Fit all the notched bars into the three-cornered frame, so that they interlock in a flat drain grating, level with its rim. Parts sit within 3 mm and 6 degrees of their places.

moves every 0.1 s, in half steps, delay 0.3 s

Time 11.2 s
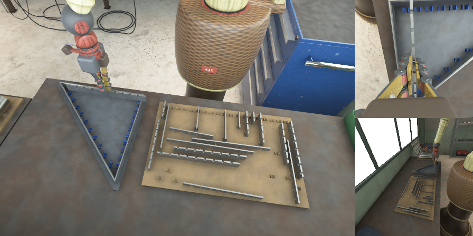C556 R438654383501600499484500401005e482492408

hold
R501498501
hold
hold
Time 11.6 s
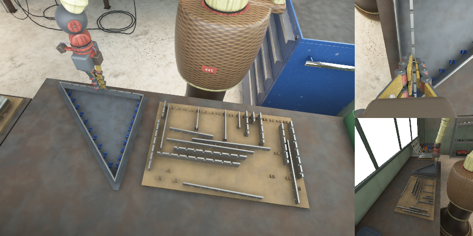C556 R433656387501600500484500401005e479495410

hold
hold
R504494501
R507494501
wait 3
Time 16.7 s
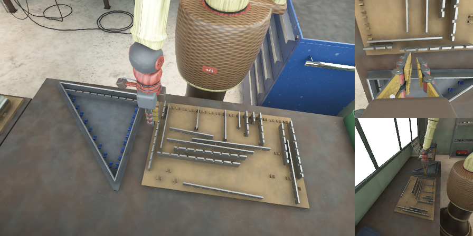C556 R489655348498600500486500401012e512490383

R594502433
R578502443
R558504457
R541508468
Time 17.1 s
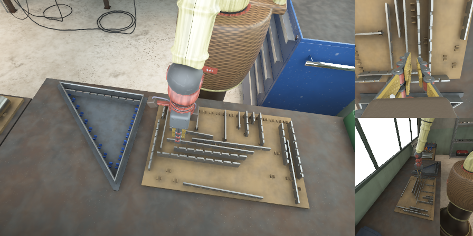C556 R512655331499600500487500401012e527491374

R523512483
R509514494
R501508501
hold
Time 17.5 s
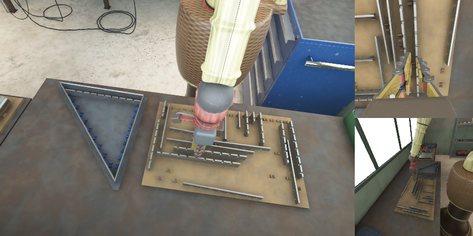C556 R526657321499600500487500401012e536494368

hold
hold
R499498501
R497500500
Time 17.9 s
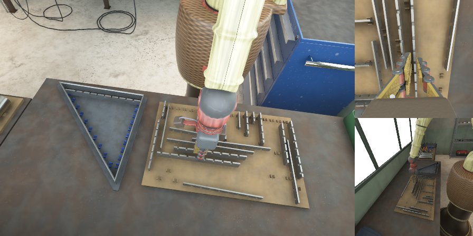C556 R528659320500600499487499401012e536496367

R494504500500498500500
R494508500
R496510501
R499512501
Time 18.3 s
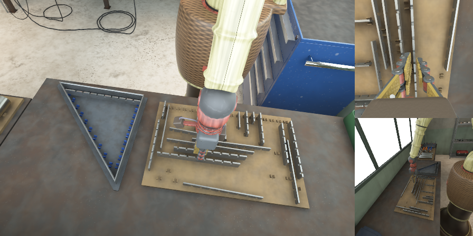C556 R527660320500600499487499401012e536497367

R500516503
R500516503
R499514504
R499508501
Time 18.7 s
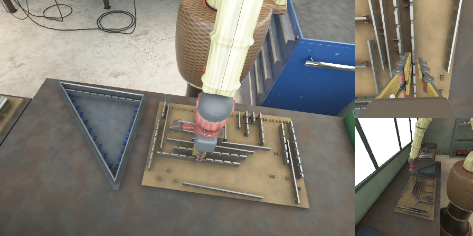C556 R527663319500600499487499401012e536499365

hold
hold
R499496501500500500488
hold
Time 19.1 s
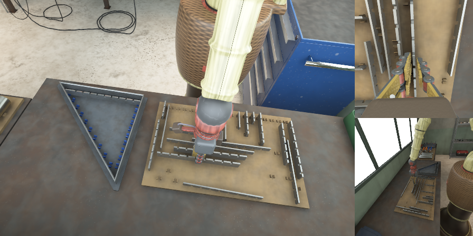C556 R527666319500600499487499401012e535502364

hold
hold
hold
hold
hold
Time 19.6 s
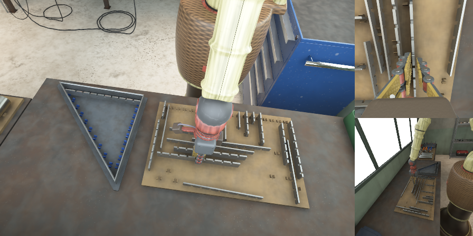C556 R527666319500600500487500401009e536502364

hold
hold
hold
hold
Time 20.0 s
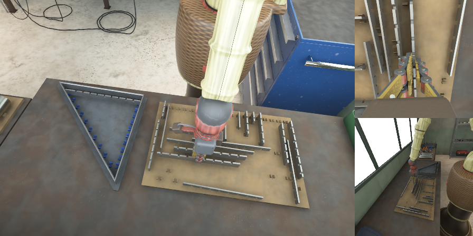C556 R527666319500600500487500401005e536502364

R497496503
R496496504
hold
R497496503
hold
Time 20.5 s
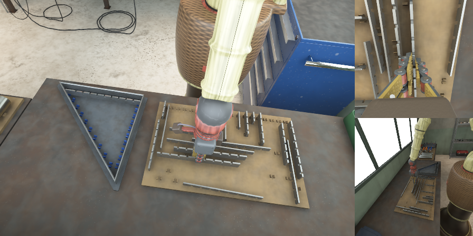C556 R527666319500600500487500401005e535502364

hold
R499482501
R499468501
R499456501
R497452506
